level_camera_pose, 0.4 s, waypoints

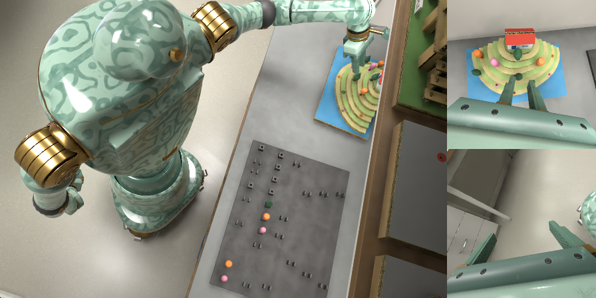R -492 1415 411, -42 53 74, 87 47 16, 110. L 569 964 674, 39 87 -31, -63 0 -77, 26. Base. Camera 1945, 11 93 35, 99 -11 0
R377854353458553574587547516110 L642741419539587469437500423026 B500500500

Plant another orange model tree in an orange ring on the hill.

L635739402535586462427500431026
